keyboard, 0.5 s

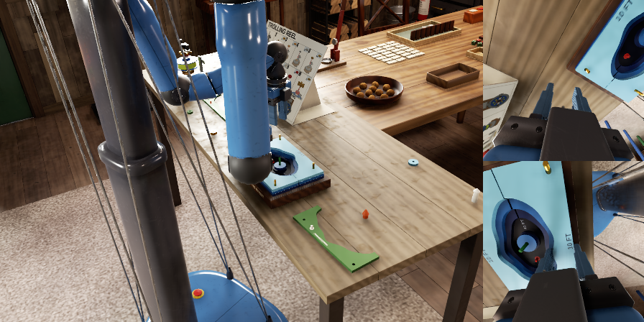R -19 768 1170, 0 100 0, -90 0 -44, 40. L 61 727 1367, 0 100 -1, -68 0 -73, 39. Base. Camera 830, -4 54 84, 100 8 0

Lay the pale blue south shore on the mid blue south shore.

R> r4 z15
